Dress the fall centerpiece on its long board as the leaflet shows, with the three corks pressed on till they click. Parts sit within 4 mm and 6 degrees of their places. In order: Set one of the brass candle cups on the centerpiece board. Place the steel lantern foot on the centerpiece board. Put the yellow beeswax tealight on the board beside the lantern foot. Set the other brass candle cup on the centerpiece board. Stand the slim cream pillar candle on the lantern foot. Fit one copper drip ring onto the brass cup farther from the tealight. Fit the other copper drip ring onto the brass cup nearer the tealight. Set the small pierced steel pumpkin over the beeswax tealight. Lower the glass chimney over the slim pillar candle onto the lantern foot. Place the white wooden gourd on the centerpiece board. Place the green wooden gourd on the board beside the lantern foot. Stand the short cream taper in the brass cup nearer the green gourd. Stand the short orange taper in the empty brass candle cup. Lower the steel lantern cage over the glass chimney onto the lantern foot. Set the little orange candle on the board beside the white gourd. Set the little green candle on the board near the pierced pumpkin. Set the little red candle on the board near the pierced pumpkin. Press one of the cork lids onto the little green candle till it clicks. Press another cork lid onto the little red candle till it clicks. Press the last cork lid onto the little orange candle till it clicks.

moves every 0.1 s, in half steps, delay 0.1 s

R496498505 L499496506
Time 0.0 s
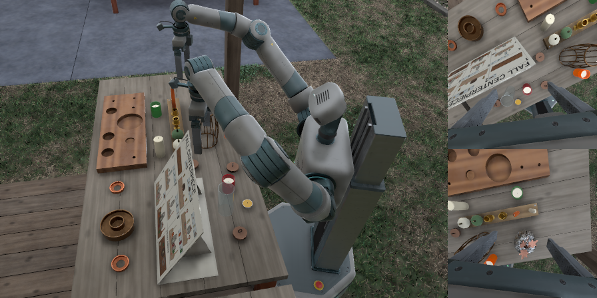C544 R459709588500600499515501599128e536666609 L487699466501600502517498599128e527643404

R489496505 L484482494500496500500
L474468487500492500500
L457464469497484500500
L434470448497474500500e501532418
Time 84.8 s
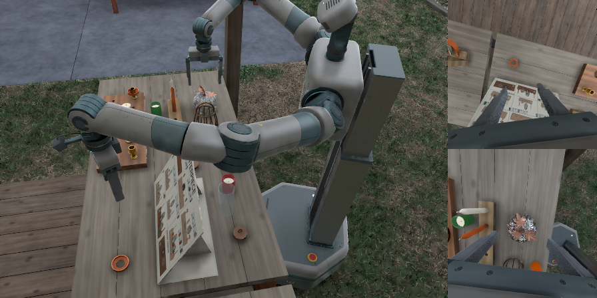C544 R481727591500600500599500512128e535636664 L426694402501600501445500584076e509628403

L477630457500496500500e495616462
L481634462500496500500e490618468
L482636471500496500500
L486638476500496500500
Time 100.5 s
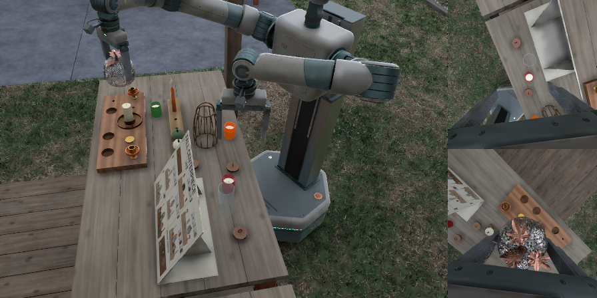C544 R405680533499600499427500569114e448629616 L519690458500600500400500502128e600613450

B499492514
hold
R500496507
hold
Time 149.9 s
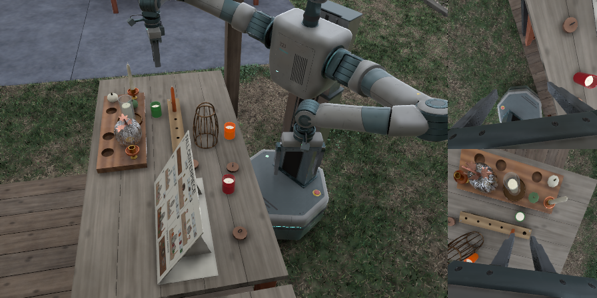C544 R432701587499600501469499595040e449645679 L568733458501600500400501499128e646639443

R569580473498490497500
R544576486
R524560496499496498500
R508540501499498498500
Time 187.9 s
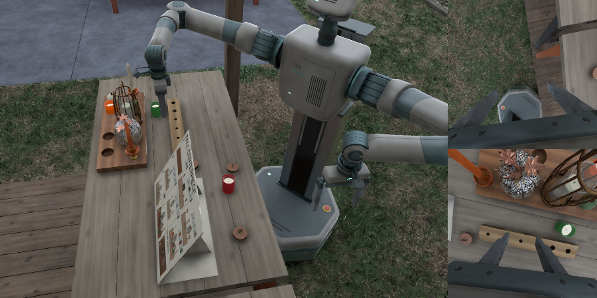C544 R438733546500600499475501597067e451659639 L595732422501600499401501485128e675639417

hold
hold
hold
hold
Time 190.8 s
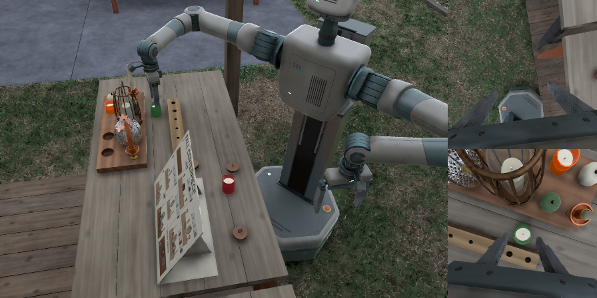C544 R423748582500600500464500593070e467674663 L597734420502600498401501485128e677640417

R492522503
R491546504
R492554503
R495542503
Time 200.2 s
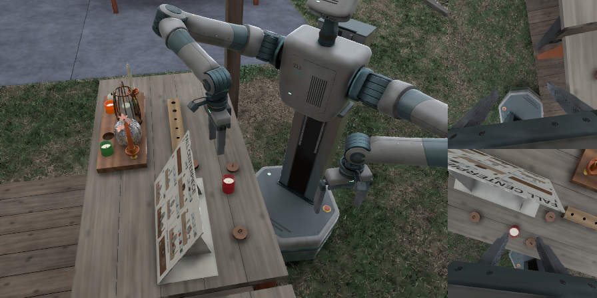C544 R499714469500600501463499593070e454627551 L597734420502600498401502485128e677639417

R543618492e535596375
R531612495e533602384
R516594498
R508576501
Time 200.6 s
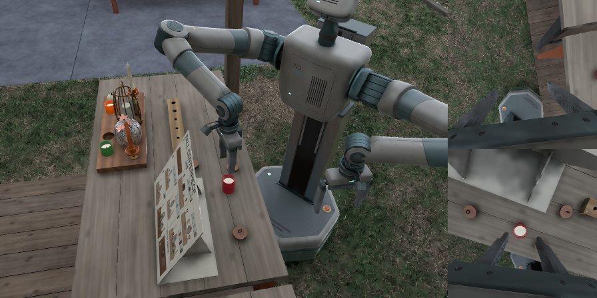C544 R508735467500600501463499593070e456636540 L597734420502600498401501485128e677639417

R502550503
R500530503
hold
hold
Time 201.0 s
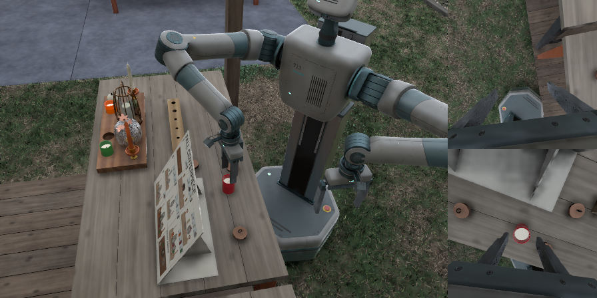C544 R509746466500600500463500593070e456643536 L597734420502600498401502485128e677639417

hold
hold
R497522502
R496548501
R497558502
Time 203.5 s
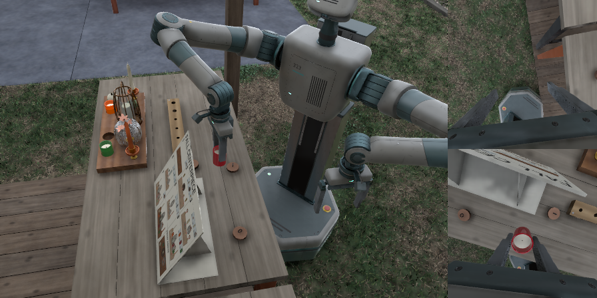C544 R499726477500600499466501594049e451633553 L597734420502600498401501485128e677639417

R403426588502506499500e485504545
R400432590503506500500e485510545
R395440591503508500500e487516541
R391446589501508502500e488520538
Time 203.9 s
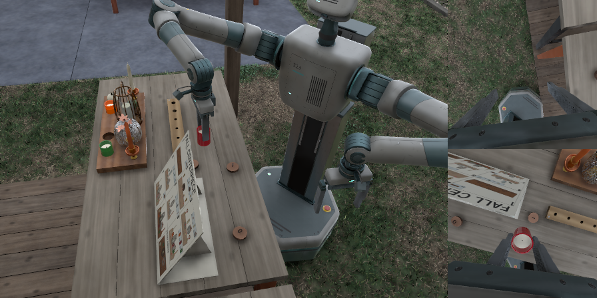C544 R483714491501600500469501595049e446630575 L597734420502600498401501485128e677639417

R387452587501508502500e490522534
R382456586501508502500e491522526
R377462582503508500500e493524517
R374466579503508500500e493522507
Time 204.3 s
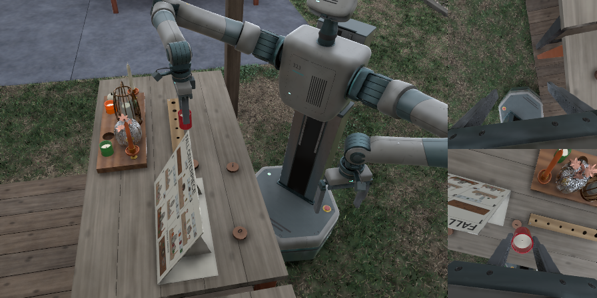C544 R465707505501600499473501596049e444633596 L597734420502600499401501485128e677639417

R371470574501508502500e493520497
R367472569501508502500e492518486
R364478564501508502500e492514474
R363482559501508502500e491510462
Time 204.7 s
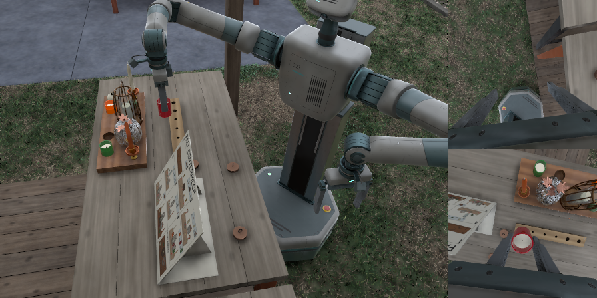C544 R444702516501600500477501597049e445638610 L597734420502600498401501485128e677639417

R360486555501508502500e489506454
R359488550501508502500
R357490547502508503500
R356494542502508503500
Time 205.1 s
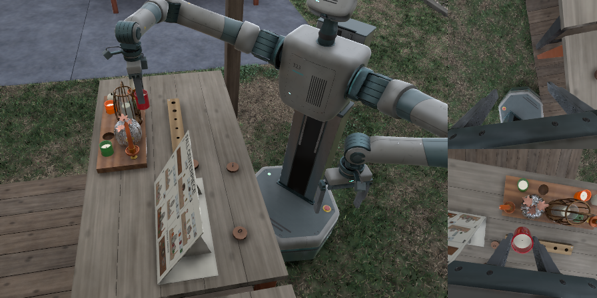C544 R421701525502600499481501598049e445641615 L597734420502600498401501485128e677639417

R354496539501508504500
R353496535501508504500e482496391
R358508531e482500381
R369526529502506503500
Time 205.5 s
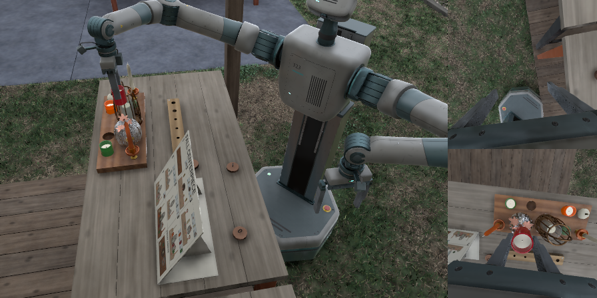C544 R397700531502600499485501599049e444642611 L597734420502600498401501485128e677639417

R391560523502506503500
R421594516
R448622512
R465634510
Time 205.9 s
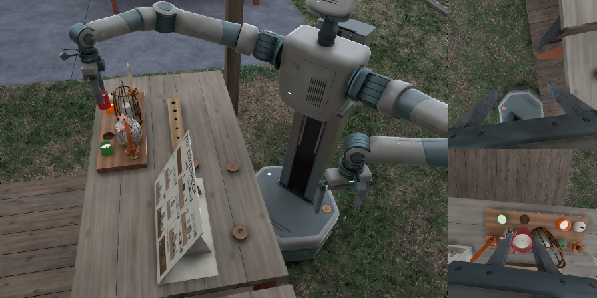C544 R380712534502600500488500599049e441644601 L597734420502600498401501485128e677639418

R477636509
R485630506
R492614506e491564428
R493592505e494552426
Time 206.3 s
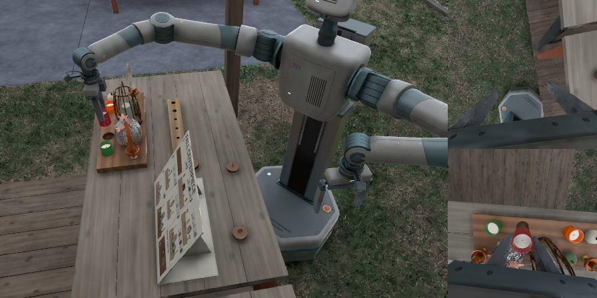C544 R376735534501600500488500599049e439655599 L597734420502600498401501485128e677639418

R496564505
R498540504
R499520506
hold
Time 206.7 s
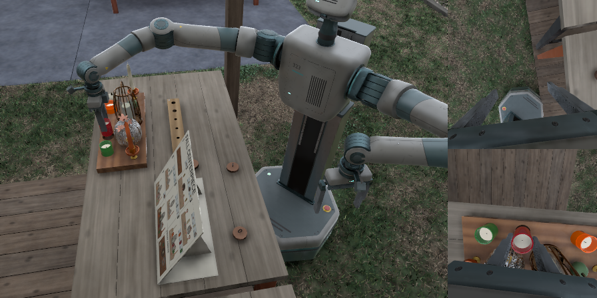C544 R376747534501600500488500599049e439660597 L597734420502600498401501485128e677639418

hold
R499496506500502500500
hold
hold
R499504506
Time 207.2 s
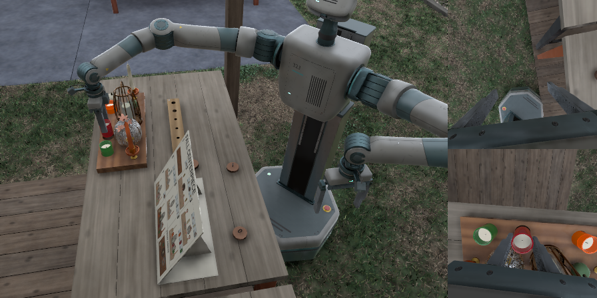C544 R376747534501600500489500599049e439660597 L597734420502600498401501485128e677639418

R499512506
R499522506
R499526506
R499530506
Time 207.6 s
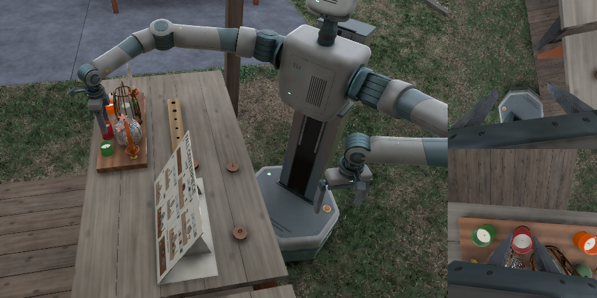C544 R376750534501600500489500599049e439661597 L597734420502600498401501485128e677639418

R499528506
R499518506
hold
hold
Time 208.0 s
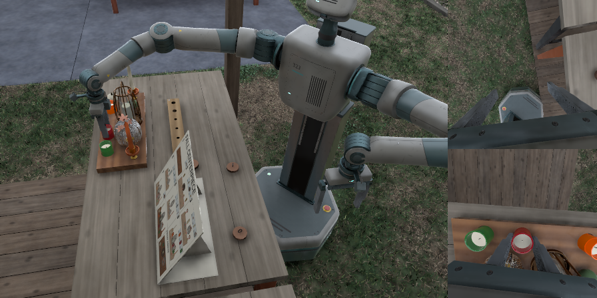C544 R376755535501600500489500599049e439664596 L597734420502600498401501485128e677639418

R501498504500500500518
hold
R499498506
hold
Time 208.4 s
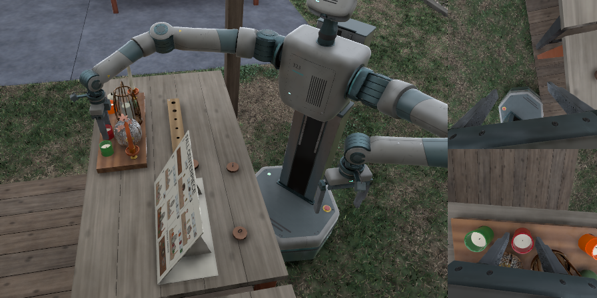C544 R376755534500600500489500599067e439664596 L597734420502600498401501485128e677639418

R499492506
R501472504
R501444504
R501408504
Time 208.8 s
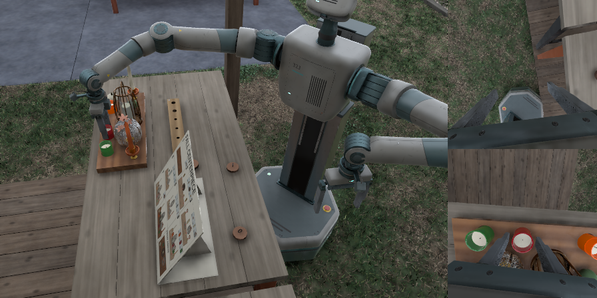C544 R376754534501600500489500599067e439664596 L597734420502600498401502485128e677639418

R503380505
R513366501
R525364497e503450456
R545374491
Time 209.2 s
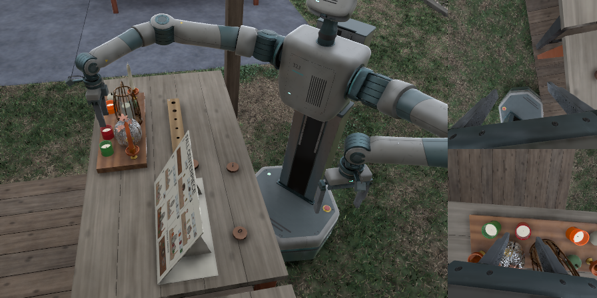C544 R377734534500600500489500599067e439656600 L597734420502600498401501485128e677639418

R566388486
R591422480
R611456473
R625482469
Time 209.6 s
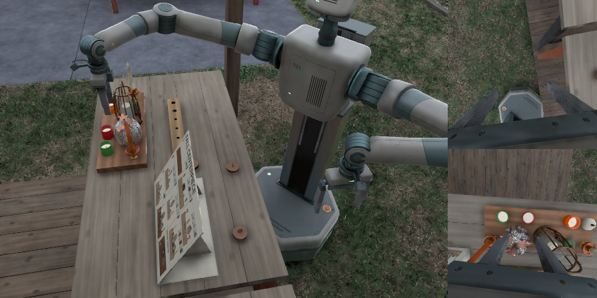C544 R389718530500600500489500599067e441648606 L597734420502600499401501485128e677639418

R631492467e496492463
R631498467e495490455
R632500466499500498503e493488441
R632502466e491490431
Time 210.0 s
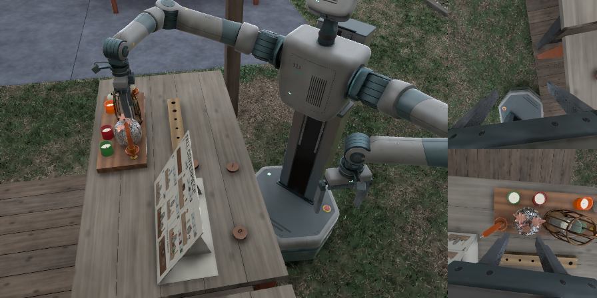C544 R411717524499600500489500599068e443646612 L597734420502600499401502485128e677639417

R632502466e489488422
R632504466e487486409
R632508466e486486397
R632510466e487484384
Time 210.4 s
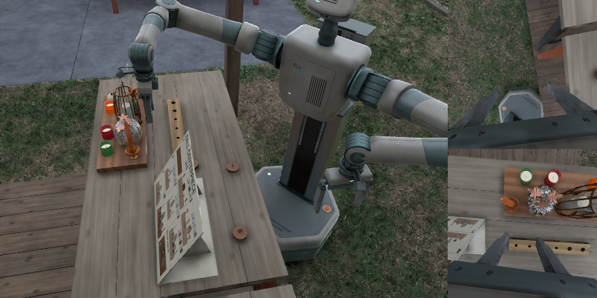C544 R434718517498600500489500599070e443644612 L597734420502600498401502485128e677639417

R631514467e489482376
R631516467
R631520467
R630524465
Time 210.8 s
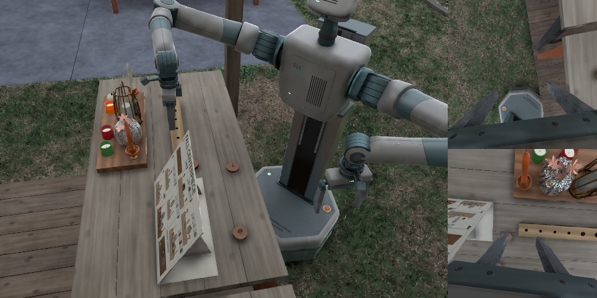C544 R456720510498600500489500599070e443641605 L597734420502600498401502485128e677639417

R630528465
R628532466e504496321
R628534466e510500312
R626540467e517508305
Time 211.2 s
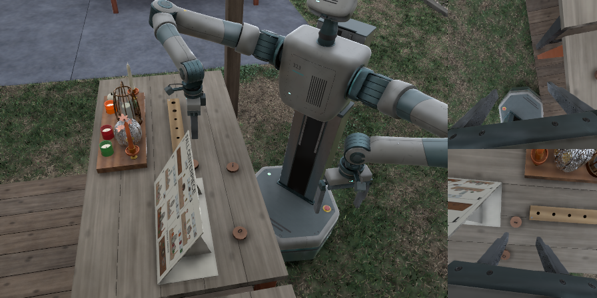C544 R478726504499600500489500599070e442639592 L597734420502600498401502485128e677639417

R625546469e523520300
R619556470e531534297
R611564471
R598572475
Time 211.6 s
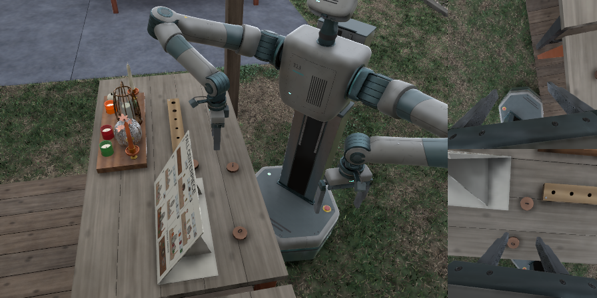C544 R499735498499600500489500599070e444637572 L597734420502600498401502485128e677639417

R581576480
R557572487
R534562496
R516544501
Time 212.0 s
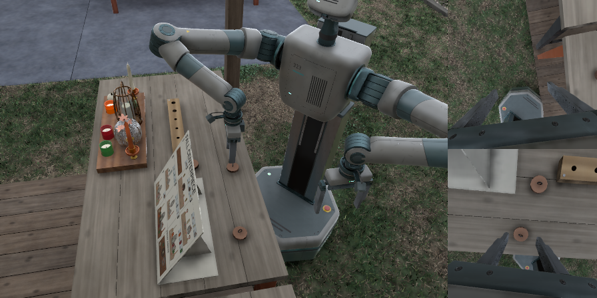C544 R512748494499600500489500599070e448643552 L597734420502600498401502485128e677639417

R507528503e527554420
Re525542431
hold
hold
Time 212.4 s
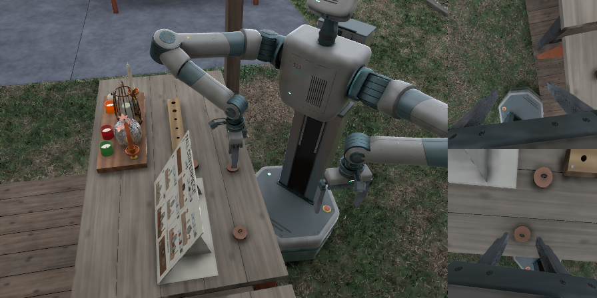C544 R514754493500600500489500599070e449647548 L597734420502600498401502485128e677639417

hold
hold
R496524505
R498552504
R498560504
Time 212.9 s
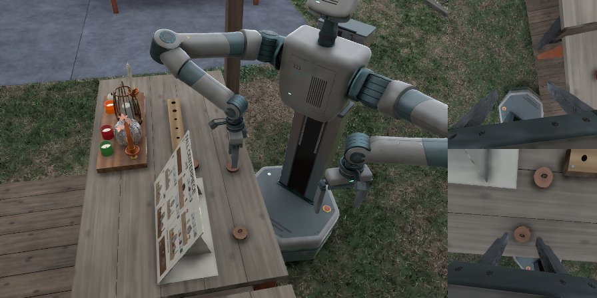C544 R514754493500600500489500599070e449648548 L597734420502600498401501485128e677639418

R497548502
R497528502
R499514506
hold
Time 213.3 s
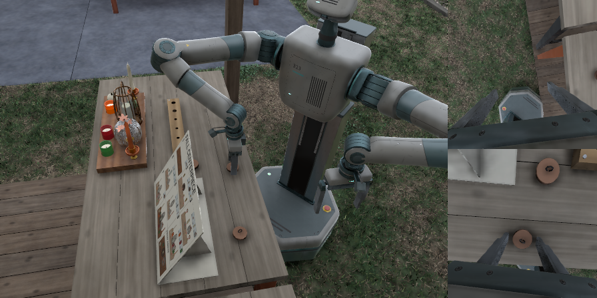C544 R514764493500600500489500599070e448655546 L597734420502600498401502485128e677640418

hold
hold
R498496504500500500460
R496496505500500500460
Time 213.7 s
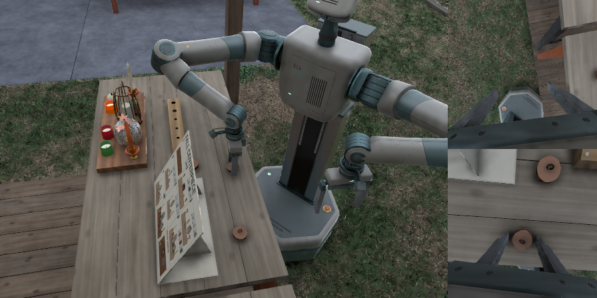C544 R514765493500600500489500599070e448656546 L597734420502600498401501485128e677640418

R496496505500500500460
R498496504500500500490
R498492504500500500490
R495472503500500500490
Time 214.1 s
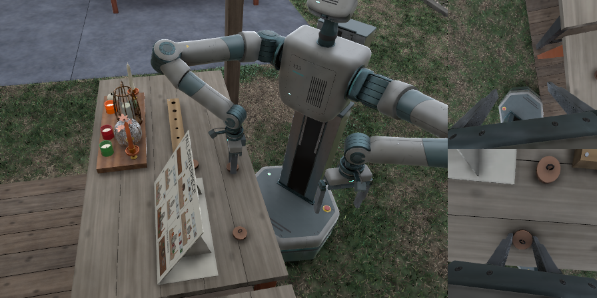C544 R514765493500600500489500599049e448656546 L597734420502600498401501485128e677640418

R493442505e522496455
R485408506e518468470
R471382508500498500500e516452484
R453372509e508450504
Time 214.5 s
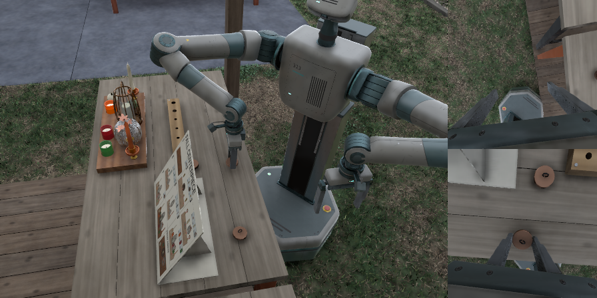C544 R512755493500600499489501599049e448650548 L597734420502600498401502485128e677639418

R438372512502496499500e505456514
R420380512502494499500
R409388513501494502500
R397398514501494502500
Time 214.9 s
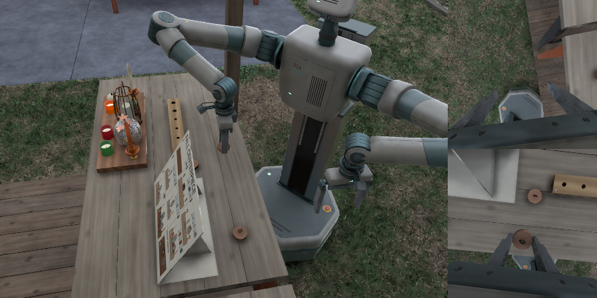C544 R502734495500600499486501599049e446637563 L597734420502600498401501485128e677639417

R389406517501492502500
R382414520500492500500
R377422520500492500500e499504498
R372430519501492502500
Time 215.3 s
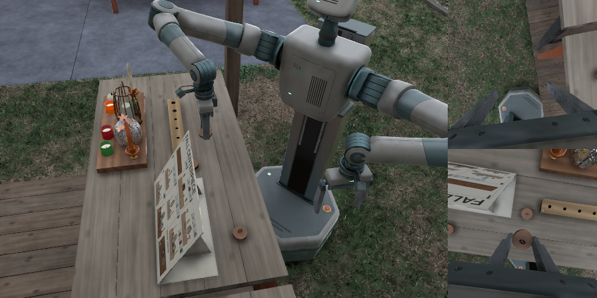C544 R484719497500600499481501598049e444634580 L597734420502600498401501485128e677639417

R369438519501492502500
R366446518501490502500
R365452519501490502500
R362456519501490502500e497510451
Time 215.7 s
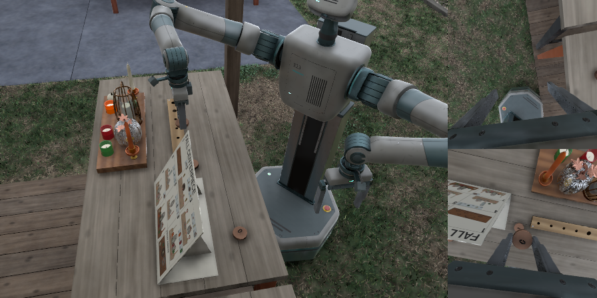C544 R462709499501600499476501597049e443635592 L597734420502600498401501485128e677639417

R360462520501490502500e497508443
R358468521500492503500e497508436
R358474521500490503500
R357482520500490503500
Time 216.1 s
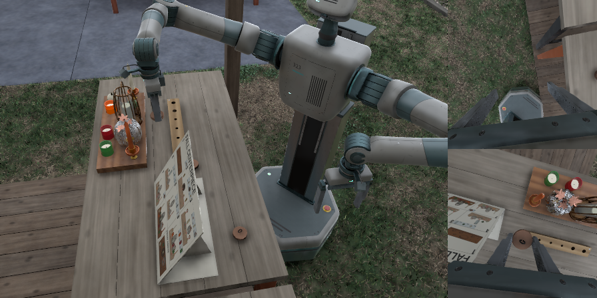C544 R439704502501600499470501595049e443636597 L597734420502600498401501485128e677639417

R357488520501490504500
R356492518501490504500
R357496520501490504500
R359506518501490504500e496520380
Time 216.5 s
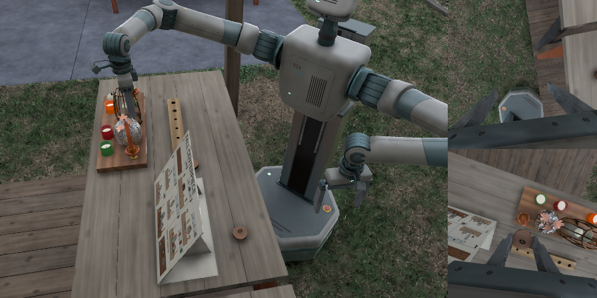C544 R415702505501600499464501593049e442638596 L597734420502600498401501485128e677639417

R365524519501492504500e496528373
R379554516501492504500
R398584515501494504500
R420610512502494503500
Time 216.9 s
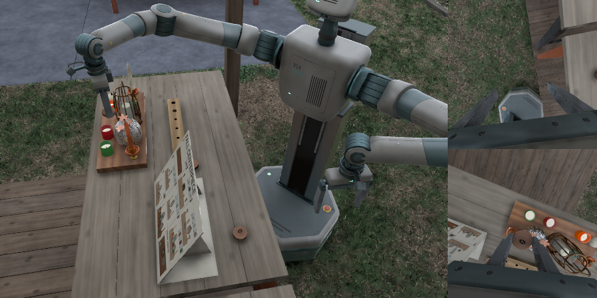C544 R393707508501600499460501591049e442641587 L597734420502600498401501485128e677639418

R438624509
R457626508
R473620507500498503500
R485602506
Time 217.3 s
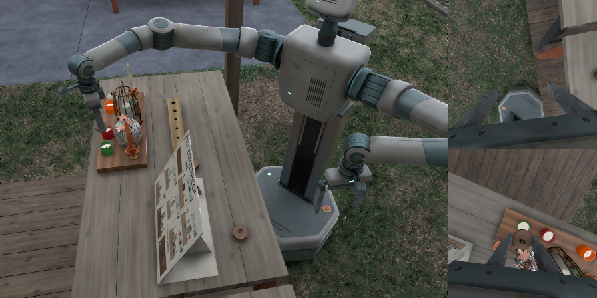C544 R382728509501600500458500591049e440651580 L597734420502600498401501485128e677639418

R493580505
R496554505
R500532503
R501514504
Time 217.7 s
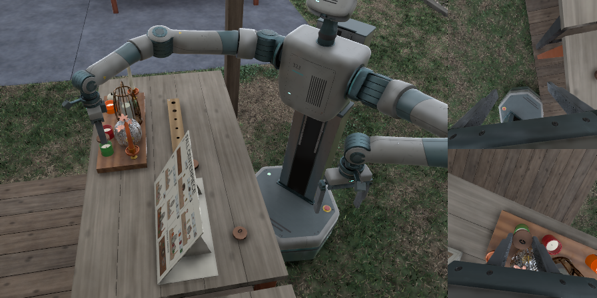C544 R381741509500600500457500590049e439659579 L597734420502600498401501485128e677639418

hold
hold
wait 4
R503498505
hold
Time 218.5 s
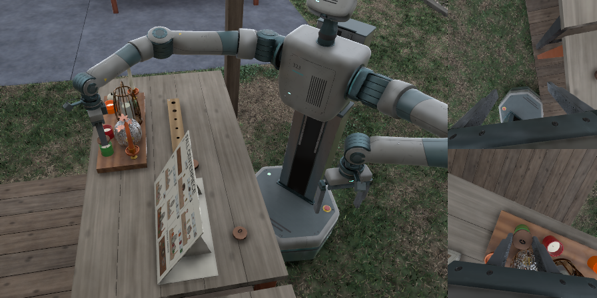C544 R381743509500600500457500590049e439660579 L597734420502600498401501485128e677639418

hold
hold
R500504507
R499514508
R499524508
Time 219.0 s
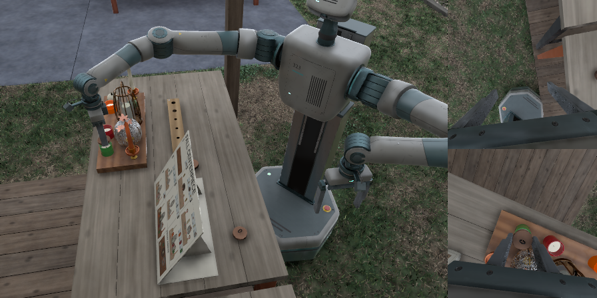C544 R381743509500600500457500590049e439660579 L597734420502600498401501485128e677639418

R500528507
R502528506
R502528506
R500522507
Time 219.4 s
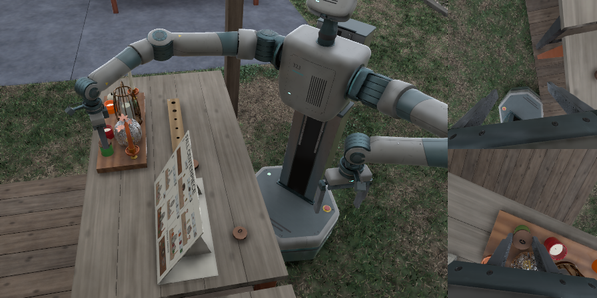C544 R381748509500600500457500590049e439662579 L597734420502600498401501485128e677639418

hold
hold
R500508507
R500498507502500499518
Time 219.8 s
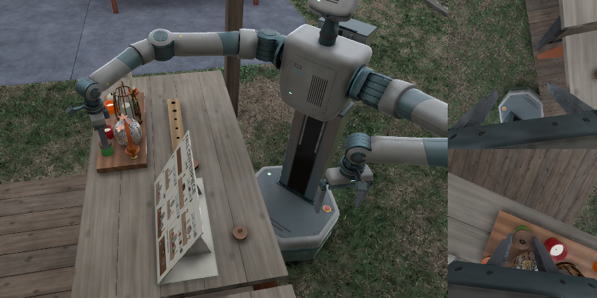C544 R381748509499600499457500590049e439663578 L598734420502600498401501485128e677639417

R500496507
hold
R502486506
R503486508
